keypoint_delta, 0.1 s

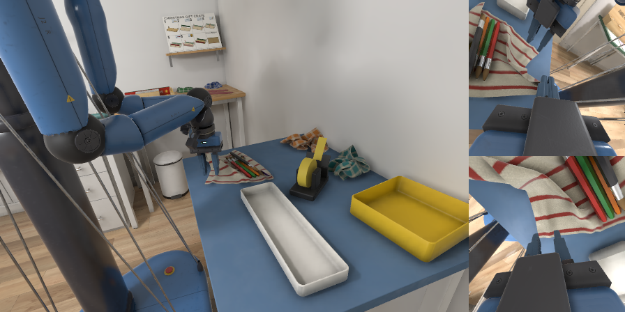R -111 355 670, 1 100 1, 100 -1 -9, 29. L -180 312 803, 6 50 -87, -90 -34 -26, 2. Base. Camera 397, -4 42 91, 100 10 0

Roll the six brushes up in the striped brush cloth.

R496511502501500499500501497 L500500500504502501496498499 B500500500
